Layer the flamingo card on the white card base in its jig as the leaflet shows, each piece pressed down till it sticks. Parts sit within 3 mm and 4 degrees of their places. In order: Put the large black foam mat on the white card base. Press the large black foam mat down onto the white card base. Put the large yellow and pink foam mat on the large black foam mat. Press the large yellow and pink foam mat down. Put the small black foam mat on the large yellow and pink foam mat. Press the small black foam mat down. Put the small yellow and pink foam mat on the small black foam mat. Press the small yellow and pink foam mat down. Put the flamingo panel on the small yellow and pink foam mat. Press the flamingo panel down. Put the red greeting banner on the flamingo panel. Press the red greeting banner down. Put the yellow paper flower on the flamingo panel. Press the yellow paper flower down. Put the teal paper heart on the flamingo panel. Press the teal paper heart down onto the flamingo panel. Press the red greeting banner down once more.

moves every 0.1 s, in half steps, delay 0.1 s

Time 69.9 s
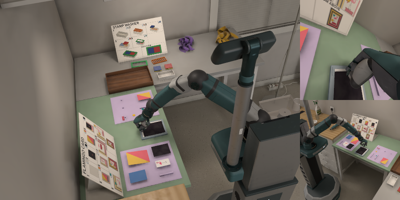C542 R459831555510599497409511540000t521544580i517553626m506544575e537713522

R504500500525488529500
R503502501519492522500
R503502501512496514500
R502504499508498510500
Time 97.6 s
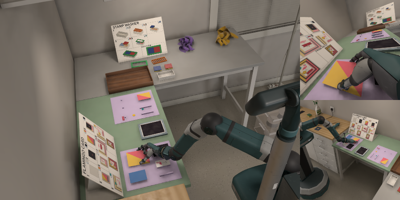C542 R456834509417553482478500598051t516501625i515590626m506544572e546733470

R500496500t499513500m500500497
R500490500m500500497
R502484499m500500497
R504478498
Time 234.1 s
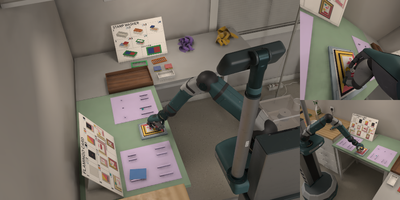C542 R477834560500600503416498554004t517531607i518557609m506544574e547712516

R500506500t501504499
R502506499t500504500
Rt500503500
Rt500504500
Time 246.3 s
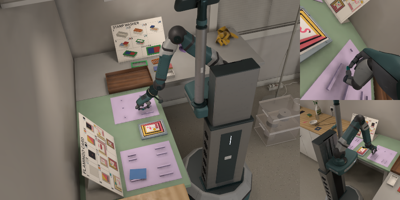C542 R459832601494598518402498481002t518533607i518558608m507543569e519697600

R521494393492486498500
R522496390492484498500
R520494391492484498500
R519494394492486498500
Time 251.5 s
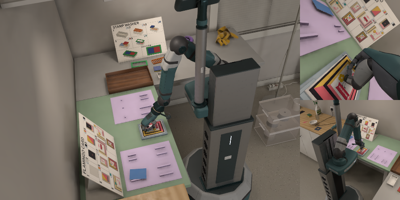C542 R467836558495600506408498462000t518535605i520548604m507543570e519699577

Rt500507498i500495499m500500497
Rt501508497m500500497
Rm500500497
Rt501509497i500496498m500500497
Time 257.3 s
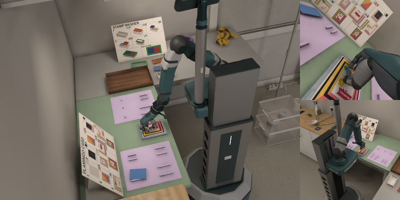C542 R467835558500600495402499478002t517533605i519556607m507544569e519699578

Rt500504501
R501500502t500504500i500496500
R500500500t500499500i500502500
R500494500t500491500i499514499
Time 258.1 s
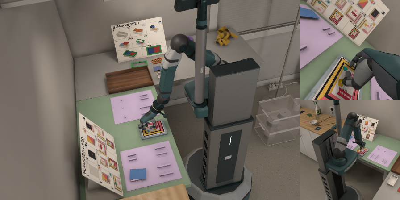C542 R467833558500600492402499482012t517528606i518566607m506544574e521697579

R487488564500516500500
R481494586500520500500
R479498596500522500500
R479500603500524500500
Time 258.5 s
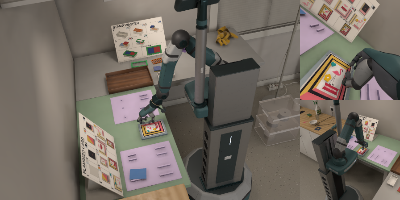C542 R464830570499600492400499492013t518528606i517566607m506544574e522695585

R479500607501524502500
R477500608501524502500
R477500608502524499500
R479500607502524499500
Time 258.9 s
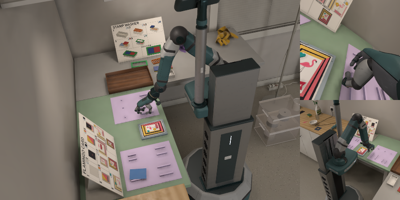C542 R460830591497600492401498510013t518528606i517566607m506544574e520695596

R479500607500524500500
R480500609501522502500
R480502609503522501500
R479500607503520501500
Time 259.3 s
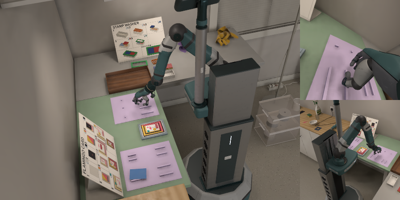C542 R455830613497600493404499527013t518528606i517566607m506544574e519697606

R481500606502520499500
R484500595500518500500
R487500580501514502500
R491500550501508502500
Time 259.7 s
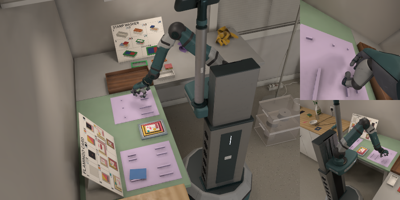C542 R451830634496600494409499541013t518528606i517566607m506544574e519700616

R499500523
hold
hold
R501498502500500500500
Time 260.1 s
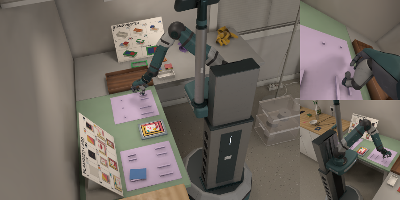C542 R450830640495600494410498544013t518528606i517566607m506544574e519701619

B497500500
R500500500 B491500500
B482500500
B473500500
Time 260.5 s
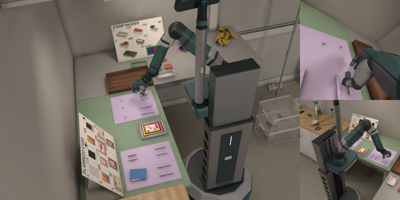C542 R450830639495600494410498544013t518528606i517566607m506544574e519701617

B465500500
B458500500
B451500500
B444500500
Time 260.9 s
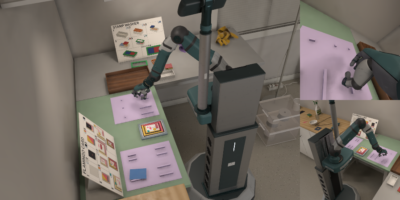C542 R453830625495600494410498544013t518528606i517566607m506544574e523701604

B439500500
B435500500
B431500501
B429500501
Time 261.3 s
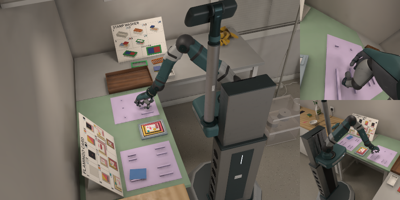C542 R459830600495600494410498544013t518528606i517566607m506544574e528701579

B428500500
B428500500
B429500500
B430500501
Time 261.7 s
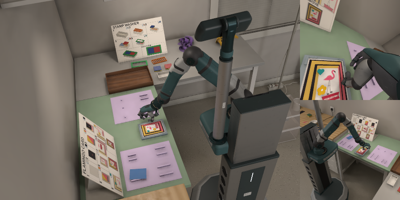C542 R466830570495600495410498544013t518528606i517566607m506544574e535701549

B434500500
B438500500
B443500500
B449500500
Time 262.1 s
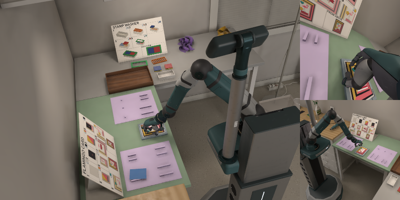C542 R472830543495600495410498544013t518528606i517566607m506544574e541701521

B456500500
B463500500
B471500501
B479500501
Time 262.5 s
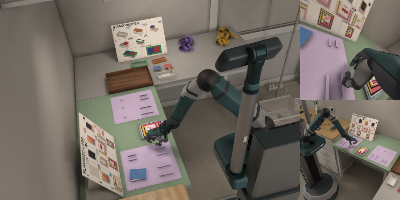C542 R476830524495600495410498544013t518528606i517566607m506544574e546701503

B488500500
hold
hold
hold
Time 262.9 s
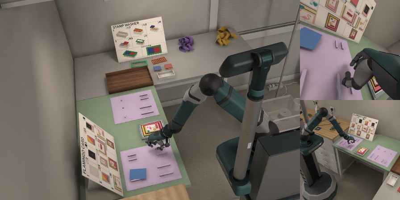C542 R478830518495600495410498544013t518528606i517566607m506544574e547701497

hold
R496500525500504500500
R488500557500510500500
R482500580500514500500
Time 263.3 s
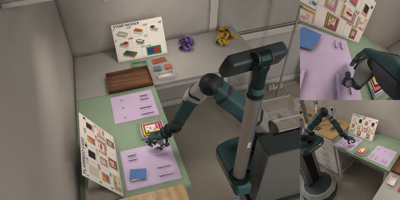C542 R477830520495600495411498545013t518528606i517566607m506544574e547701498

R479500596500516500500
R479498603500516500500
R480500605500514500500
R484500595501512502500
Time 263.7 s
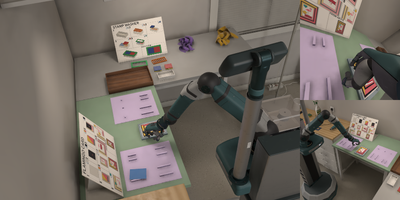C542 R473830539495600495416499554013t518528606i517566607m506544574e546706506

R485500581501510502500
R490498560500508500500
R495498544500506500500
R497498524
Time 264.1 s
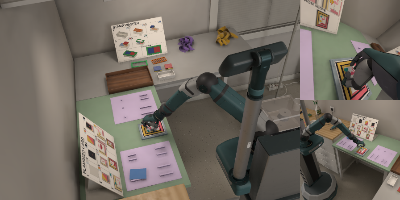C542 R469830555495600495421499561013t518528606i517566607m506544574e546712513

hold
R501500502
hold
hold
R497504495
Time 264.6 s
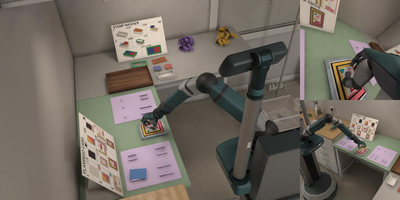C542 R469830559495600495421499562013t518528606i517566607m506544574e546713514

R494510489500498500500
R493514488
R494516489500498500500
R497514495
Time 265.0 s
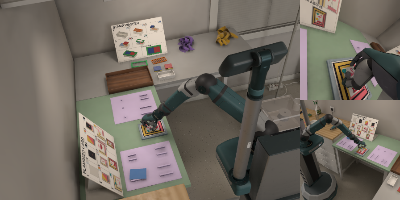C542 R468832557495600495421499561013t518528606i517566607m506544574e545714514

R499512498
R500512500
R499510498
R500506500
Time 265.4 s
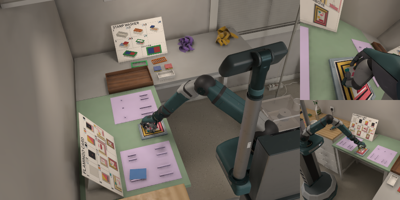C542 R467834556495600495421499561013t518528606i517566607m506544574e544716514

R500502500
hold
hold
Rt500505500i500495500
hold
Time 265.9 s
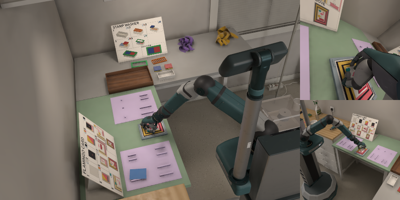C542 R467835556495600495421499561013t518528606i517566607m506544574e544716514

hold
Ri501495500
Rt500501500i501495500
Rt500498500i501495500
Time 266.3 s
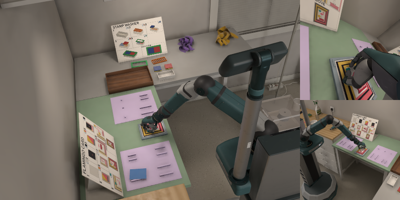C542 R467835556495600495421499561005t518533606i518561608m506544574e544716514

Rt500496500i500495500
Ri500495500
Ri500495500
Rt500500499i500497500
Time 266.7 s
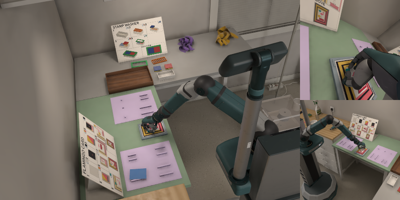C542 R467835556495600495421499561005t518529606i519555608m506544574e544716514

Rt500503499i500498498m500500499
Rm500500497
hold
Rm500500497
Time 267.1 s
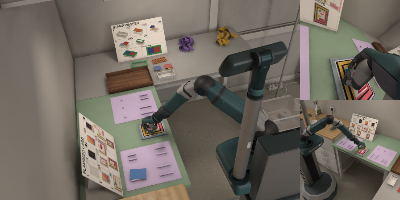C542 R467835556495600495421499561004t517530607i519555608m506544573e544716514

Rm500500497
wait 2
R501498502
R501496502
R499496507499504503500
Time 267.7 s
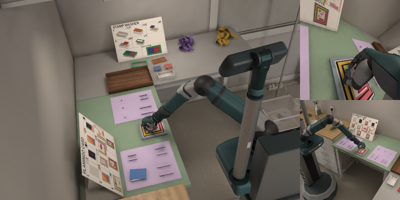C542 R467835556495600495421499561004t518531607i519556608m506544569e544716514

R500498512497506504500
R501502511496506502500
R502502508
R500502504
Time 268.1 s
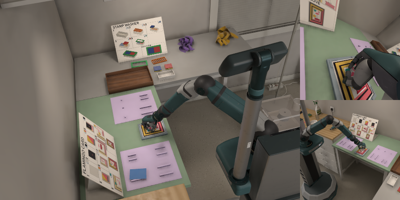C542 R467835558493600494423499564004t518531607i519556608m506544569e544717515

R499500503
hold
hold
R501500502498504501500
R501500502496506502500
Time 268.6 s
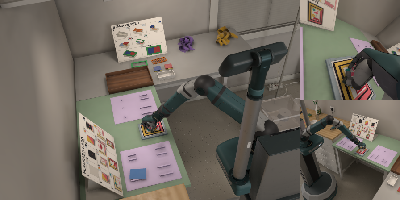C542 R467835559493600494423498564004t518531607i519556608m506544569e544717515

hold
hold
Ri500498499m500500499
Rt500501500i500499500
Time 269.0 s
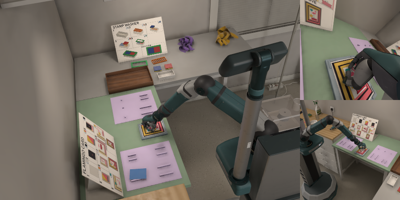C542 R467835559492599493425499566004t518531607i519556608m506544569e544717515

Rt500499500i500501500m500500501
Rt500496500i500503500m500500501
Rt499494500i499506499
Rt499494500i498512500m500500502
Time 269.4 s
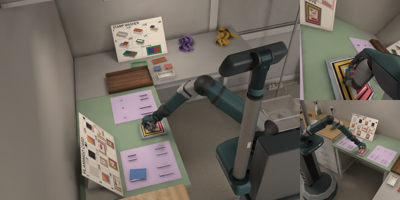C542 R467835559492599493425499566007t518529607i519557608m506544569e544717515

Rt500498500
Rm500500502
Rm500500503
R502496499
